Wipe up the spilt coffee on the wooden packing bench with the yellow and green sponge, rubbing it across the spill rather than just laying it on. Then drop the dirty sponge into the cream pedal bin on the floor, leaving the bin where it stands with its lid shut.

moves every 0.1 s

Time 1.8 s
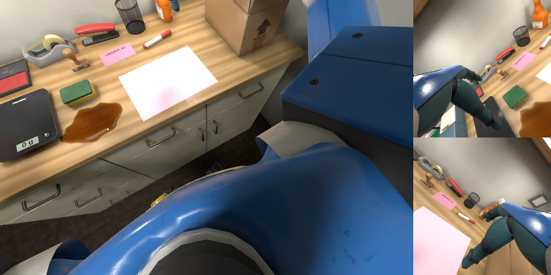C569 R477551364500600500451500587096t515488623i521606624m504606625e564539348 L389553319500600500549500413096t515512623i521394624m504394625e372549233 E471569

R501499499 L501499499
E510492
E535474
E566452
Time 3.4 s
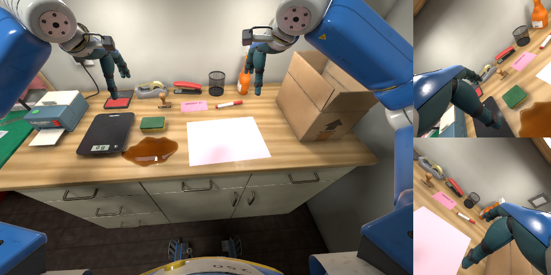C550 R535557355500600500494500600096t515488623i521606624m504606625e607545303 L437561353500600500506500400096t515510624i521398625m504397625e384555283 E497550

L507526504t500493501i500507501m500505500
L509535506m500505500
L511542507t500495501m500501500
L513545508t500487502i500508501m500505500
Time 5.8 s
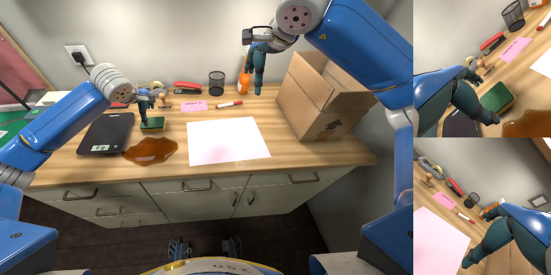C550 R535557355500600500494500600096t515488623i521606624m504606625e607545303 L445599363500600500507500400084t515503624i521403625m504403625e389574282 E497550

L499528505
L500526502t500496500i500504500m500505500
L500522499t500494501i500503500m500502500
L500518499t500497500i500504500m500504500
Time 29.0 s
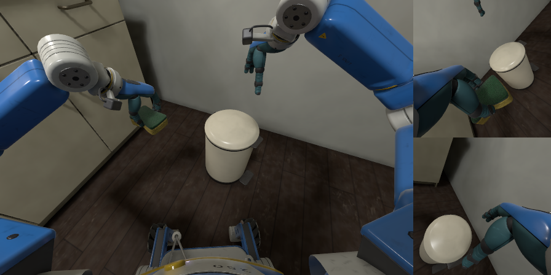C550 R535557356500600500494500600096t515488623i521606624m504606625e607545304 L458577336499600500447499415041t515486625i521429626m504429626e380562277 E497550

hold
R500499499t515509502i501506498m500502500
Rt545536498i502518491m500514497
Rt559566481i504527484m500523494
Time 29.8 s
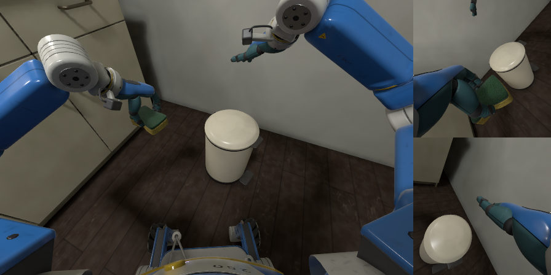C550 R535557356500600500494500600031t564598578i526639603m504648607e607545304 L458577336499600500447499415041t515486625i521429626m504429626e380562277 E497550

Rt491506499i498494506m500499501
Rt496489508i492468521m500465519
Rt490475512i490434525m500414510
Rt479462508i494424515m502404474
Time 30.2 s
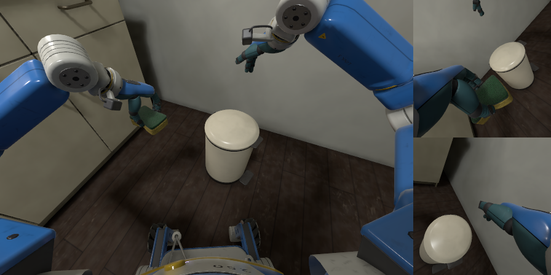C550 R535557356500600500494500600000t552586587i517594627m503589624e607545304 L458577336499600500447499415041t515486625i521429626m504429626e380562277 E497550

Rt468455496i499441502m502434453
Rt475468493i501468496m502475462
Rt484481493i500489498
Rt493492497i500496499m501498493
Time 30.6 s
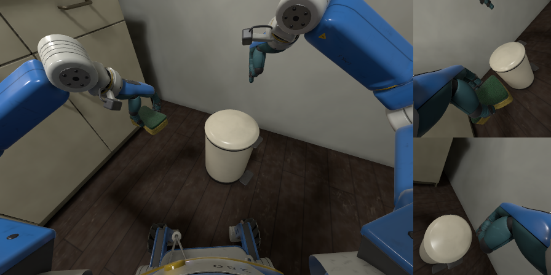C550 R535557356500600500494500600000t524547581i517552626m506544579e607545304 L458577336499600500447499415041t515486625i521429626m504429626e380562277 E497550

R501500499t497497498i501496499
R505505497501499500500t498498499
R510513494501498501500t498498500
R517525489502497501500
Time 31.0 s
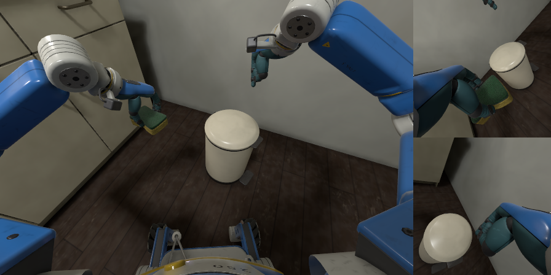C550 R538561354499600501492499600000t521544580i517548625m507544575e610546301 L458577336500600500447499415041t515486625i521429626m504429626e380562277 E497550

R523535486502497501500
R528542483503496502500
R530545482503495502500
R531545482503495502500
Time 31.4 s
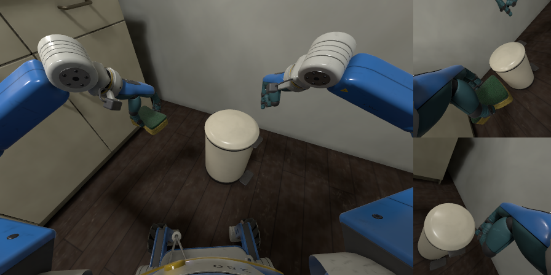C550 R549579348497600505486495599000t521544581i518548625m507544575e624552285 L458577336500600500447499415041t515486625i521429626m504429626e380562277 E497550

R530545482503495502500e529506445
R529546482503495502500
R528548483503495501500
R525550485503495501500
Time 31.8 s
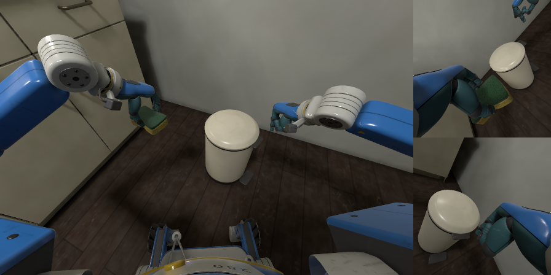C550 R561598342495599509479490597000t521544581i518548625m507544575e634553264 L458577336500600500447499415041t515486625i521429626m504429626e380562277 E497550

R521552487503494502500
R516554490505493503500
R511556493506491504500
R505557495507489504500
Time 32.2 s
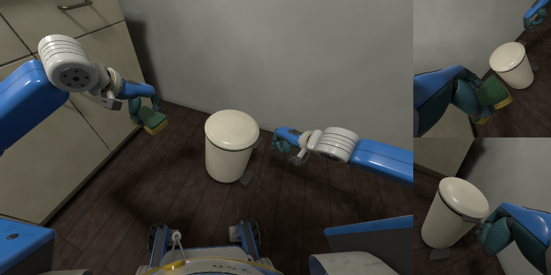C550 R566621339489598515469483594000t521544581i518548625m507544575e637556252 L458577336499600500447499415041t515486625i521429626m504429626e380562277 E497550

R500556498507489503500
R497557500507490503500
R497557501507490504500
R497557501507489504500
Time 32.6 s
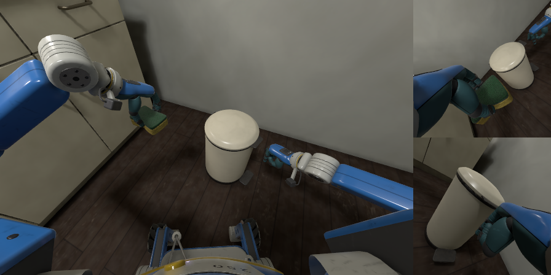C550 R565645339481596522457472586000t521544581i518548625m507544575e634572248 L458577336499600500447499415041t515486625i521429626m504429626e380562277 E497550

R497556501507489504500
R496556501507490504500
R496557501507490503500
R496556503506491503500
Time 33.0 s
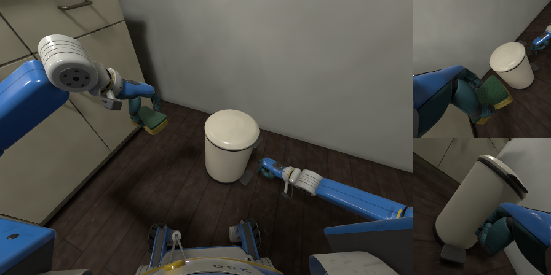C550 R564668340473592527446462575000t521544581i518548625m507544575e628583253 L458577336499600500447499415041t515486625i521429626m504429626e380562277 E497550

R496555507505492503500
R495553511e471528531
R494552514
R495546514500500499500
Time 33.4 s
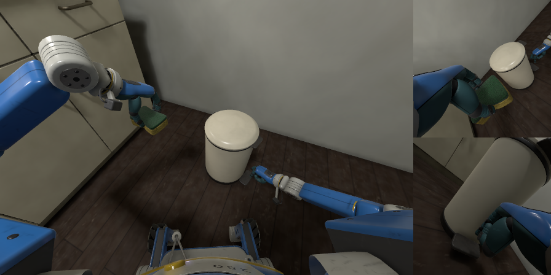C550 R561691344468590529443458571000t521544581i518548625m507544575e616595264 L458577336499600500447499415041t515486625i521429626m504429626e380562277 E497550

R496539512e467522525
R499529508
R500522504
R500516500
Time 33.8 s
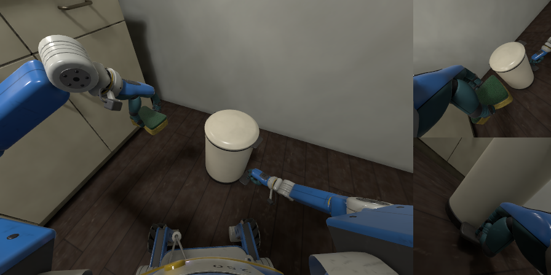C550 R560703347469591529443458571000t521544581i518548625m507544575e605603272 L458577336499600500447499415041t515486625i521429626m504429626e380562277 E497550

R500511500
R501510499
R501514499e487506507
R501517498i499502501e484507508
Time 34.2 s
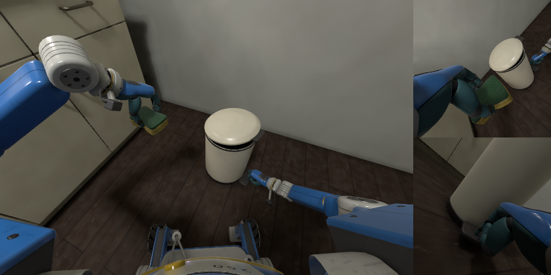C550 R560705348468590529443457570000t521544581i518546624m507544575e601605274 L458577336500600500447500415041t515486625i521429626m504429626e381562277 E497550

R501518499
R501518498i499503501
R501518499i499503501
hold
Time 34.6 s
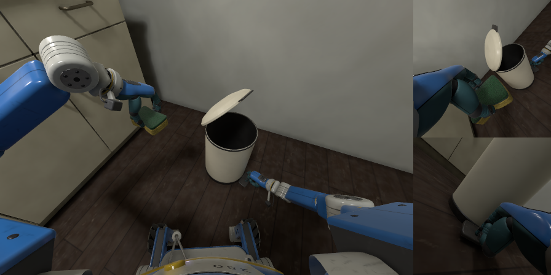C550 R560709348468590529443457570000t521544581i517546624m507544575e596607276 L458577336500600500447500415041t515486625i521429626m504429626e381562277 E497550

R502510499i499504501
hold
R501503499
Ri499504501
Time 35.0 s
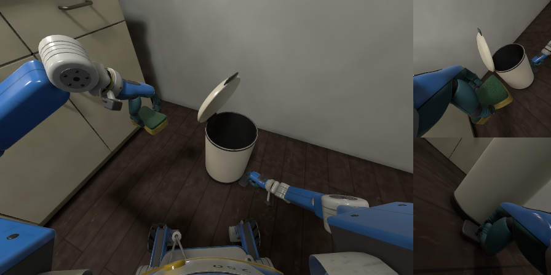C550 R560710347469590529443458571000t521544581i517547624m507544575e594608276 L458577336500600500447499415041t515486625i521429626m504429626e381562277 E497550

hold
Ri499505502 L504501499
L511505498500499500500
L522511496500497500500
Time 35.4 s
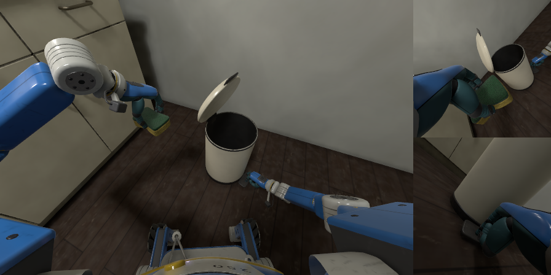C550 R560710347469590529443458571000t521544581i517548625m507544575e594608276 L461579336500600500448500414041t515486625i521429626m504429626e381563278 E497550

L534518495500495500500
Ri499504501 L543523493500494500500
L547525493500494500500
Ri499504501 L549526492500494500500
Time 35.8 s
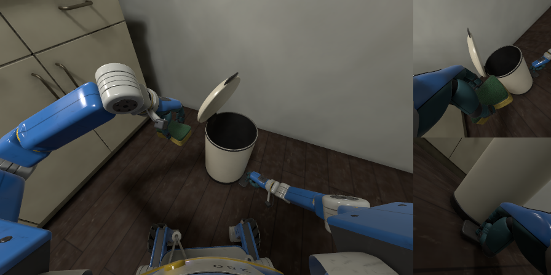C550 R560710347469590529443458571000t521544581i517549625m507544575e594608276 L478589334499600499456499410041t515486625i521429626m504429626e391569287 E497550

Ri498505502 L550527492501494500500
Ri498506502 L550527492501494500500
Ri499504501 L550527492500493500500
Ri499500500 L550526494500493499500
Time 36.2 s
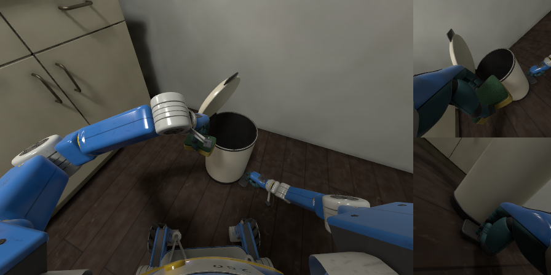C550 R560710347469590529443458571000t521544581i517551625m507544575e594608276 L499600331499600500464499407041t515486625i521429626m504429626e409577297 E497550

L550526498500493499500
Ri499502501 L549524506502494499500
Ri500499500 L546520518506496498500
Ri500498499 L541515529510497497500
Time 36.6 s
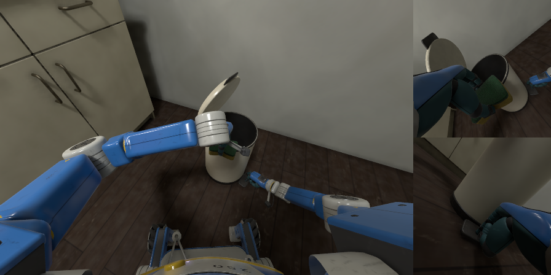C550 R560710347469590529443458571000t521544581i517550625m507544575e594608276 L518610335501600505471505404041t515486625i521429626m504429626e428583303 E497550

L534509539512499496500
L529505546513500495500e519496506
Ri500496499 L525504549514500495500e517495505
Ri500497499 L522503548514500496500
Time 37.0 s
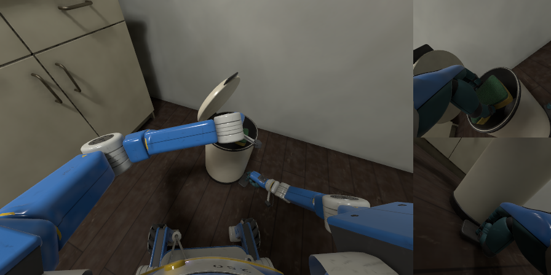C550 R560710348469590529443458571000t521544581i517549625m507544575e594608276 L530613354506597522473523407041t515486625i521429626m504429626e438582305 E497550

Ri500495499 L520505544512501496500
Ri500497499 L515509535510501496500
L508514521
L502515509t500495500i500502499m500501499
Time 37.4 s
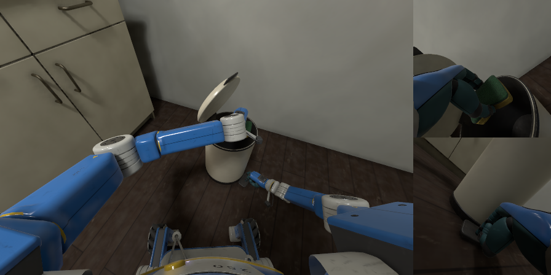C550 R560710348469590529443458571000t521544581i517549625m507544575e593608276 L536617366509594533473534410041t515486625i521429626m504429626e444583305 E497550

L500508503t500503500i501492500m500491500
L499503501t500513500i500479500m500482500
Lt500516500i500476500m500481500
L499500500t501514499i500481498m500481498
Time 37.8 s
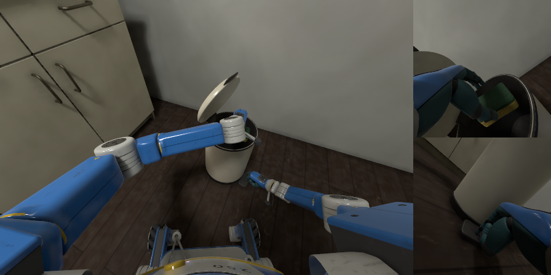C550 R560710348469590529443458571000t521544581i517549625m507544575e593608276 L536619367510594533473534410075t515499625i521407627m504410626e444585304 E497550

Ri500497499 L499500500t500507500i500492499m500489499
L500501500m500495499
hold
L500500500t500499500i500501500m500501500
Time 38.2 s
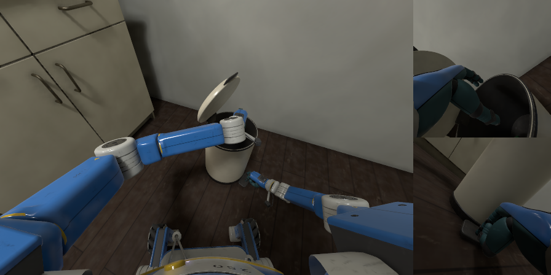C550 R560710348469590529443457571000t521544581i517548625m507544575e593608276 L536620367510594533473534410086t515504625i521403626m504403625e444585304 E497550

hold
Ri500497499
hold
hold
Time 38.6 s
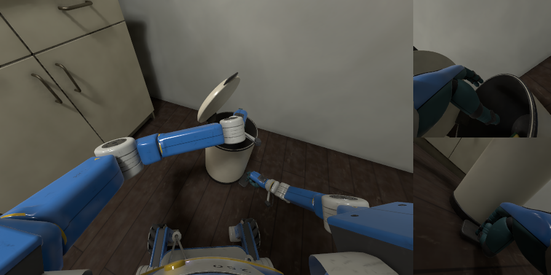C550 R560710348469590529443457571000t521544581i517548625m507544575e593608276 L536620367510594533473534410084t515503625i521404626m504403625e444585304 E497550

Ri500496499
hold
hold
hold
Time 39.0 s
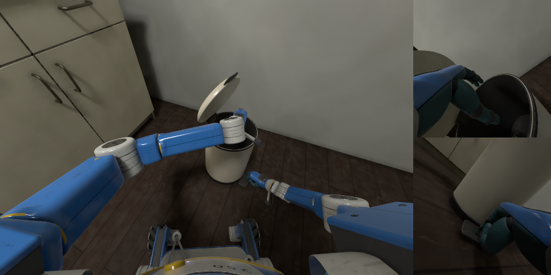C550 R560710348469590529443457571000t521544581i517548625m507544575e593608276 L536620367510594533473534410084t515503625i521404626m504403625e444585304 E497550

hold
hold
L499491499t500504500i500496500m500496500
L498482497t500509498i500493499m500490500e497491505
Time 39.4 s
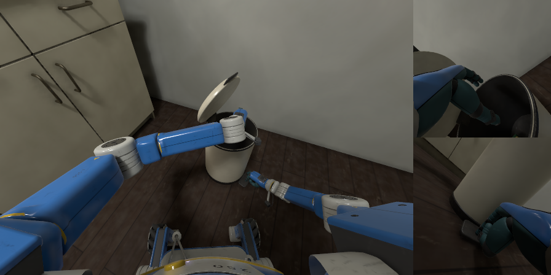C550 R560710348469590529443457571000t521544581i517548625m507544575e593608276 L536618367510594533473534410089t515505625i521401626m504401625e444585304 E497550

L493477487496500501500m500491500
Ri501496498 L487479475492500503500i500495499
L482485464489500504500
Ri501494498 L478493458487500504500t501501500
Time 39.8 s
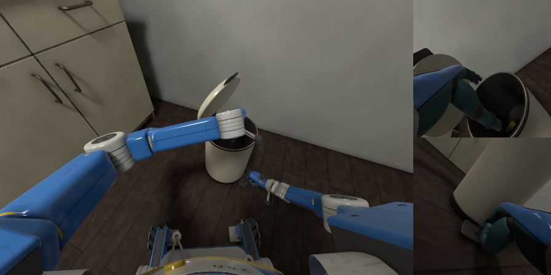C550 R560710348468590529443457571000t521544581i517549624m507544575e593608276 L530611356506597522472523407096t515512623i521394624m504394625e440582306 E497550

Ri500498500 L474497456486499504500e481501497
Ri500498499 L471498457485500505500
Ri501495498 L465497462487502504500
Ri500496498 L458496468489504504500
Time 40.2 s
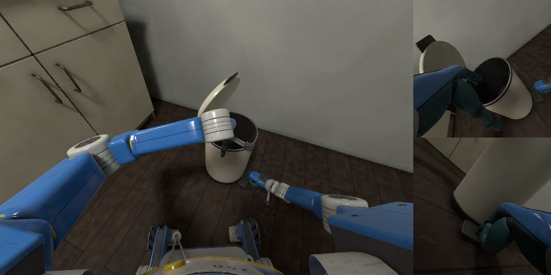C550 R560711348468590529443457571000t521544581i517546624m507544575e593609276 L518610338501600504470504405096t515512623i521394624m504394625e430583303 E497550

R501498497 L452495478493507503500
R501495497t500501500i500497499 L449494486497510501500
R501492499i500498499 L447493492499510500500e442490478
R500490500i500498499 L446492496500510500500
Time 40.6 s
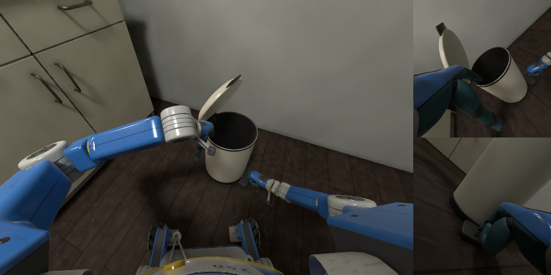C550 R560708347469591529443458571000t521544581i518543623m507544575e596607275 L497608333500600500458500409096t515512623i521394624m504394625e409581296 E497550

R500491500i500501500 L450493498500509501500
R500492500i499503501 L455494498499508501500
R500494500i499504502 L466495499499506500500
R500494500 L476496500500505500500
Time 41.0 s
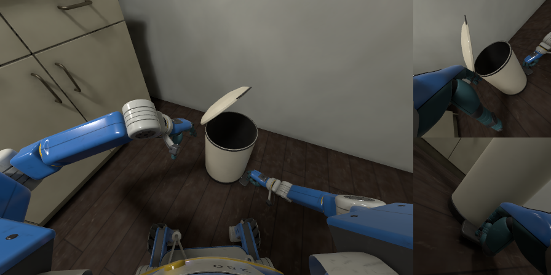C550 R560706347469591529443458571000t521544581i518546624m507544575e600605274 L481606332500600500449500414096t515512623i521394624m504394625e392575285 E497550

R500494499i499502501 L488497499
R500494500 L496498499
R500495500i500501500 L499499500
R500494500
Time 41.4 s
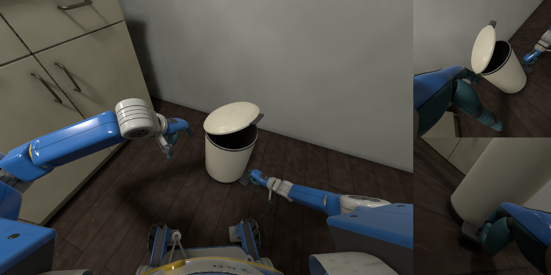C550 R560704347469591529443458571000t521544580i517546624m507544575e602604274 L478605332499600500447500415096t515512623i521394624m504394625e389574282 E497550

R500493500
R500492500
R500486499
R503480496
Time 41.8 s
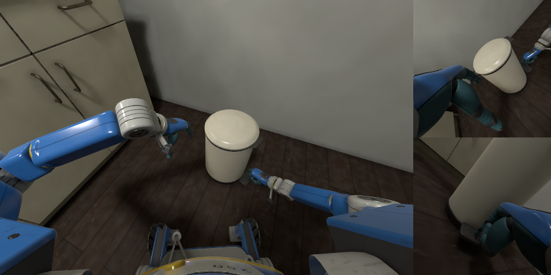C550 R560700347469591529443458571000t521544580i518546624m507544575e605602273 L478605332499600500447500415096t515512623i521394624m504394625e389574282 E497550

R508476487
R513475478
R519473469e533476474
R522471465e532472472
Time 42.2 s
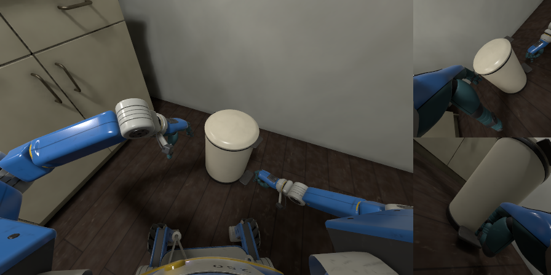C550 R566690337470591529443459571000t521544580i518545624m507544575e617594264 L478605332499600500447500415096t515512623i521394624m504394625e389574282 E497550

R522471465
R519474468
R514480476
R510486483
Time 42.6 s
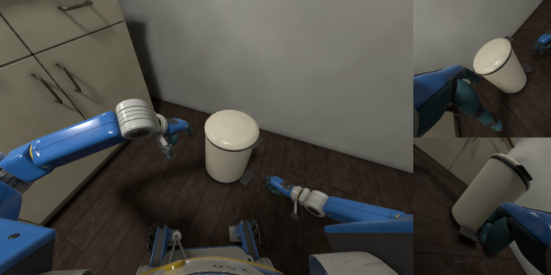C550 R574681326469591529443458571000t521544580i518545624m507544575e628584254 L478606332499600500447500415096t515512623i521394624m504394625e389574282 E497550

R505492491
hold
hold
hold
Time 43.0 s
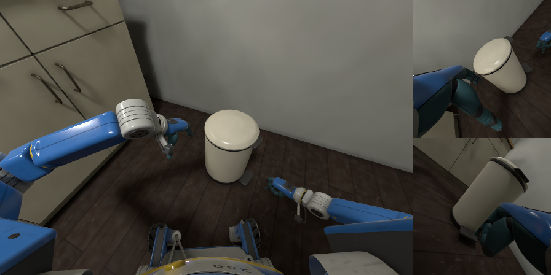C550 R574680324469591529443458571000t521544580i518545624m507544575e629582252 L478606332499600500447500415096t515512623i521394624m504394625e389574282 E497550

hold
hold
R500498500
hold
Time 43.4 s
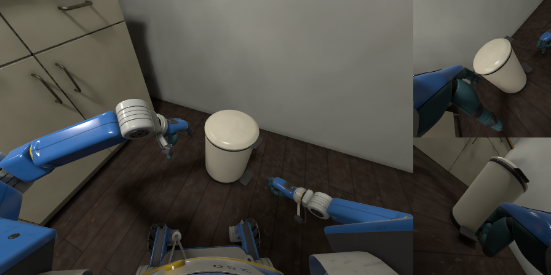C550 R574680324469591529443458571000t521544580i518545624m507544575e629582252 L478606332499600500447500415096t515512623i521394624m504394625e389574282 E497550

hold
R500498500
hold
hold
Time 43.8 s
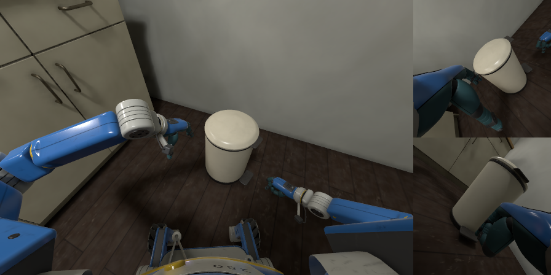C550 R574680324469591529443458571000t521544580i518545624m507544575e629582252 L478606332499600500447500415096t515512623i521394624m504394625e389574282 E497550

hold
hold
hold
hold
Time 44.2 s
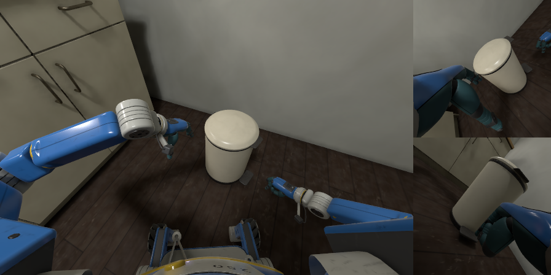C550 R575680324469591529443458571000t521544580i518545624m507544575e629582252 L478606332499600500447500415096t515512623i521394624m504394625e389574282 E497550

hold
hold
hold
hold
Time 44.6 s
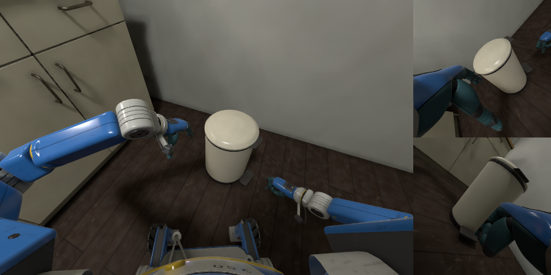C550 R575680324469591529443458571000t521544580i518545624m507544575e629582252 L478606332499600500447500415096t515512623i521394624m504394625e389574282 E497550

hold
hold
hold
hold
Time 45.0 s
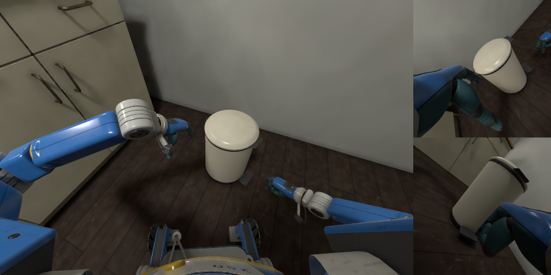C550 R575680324469591529443458571000t521544580i518545624m507544575e629582252 L478606332499600500447500415096t515512623i521394624m504394625e389574282 E497550

done
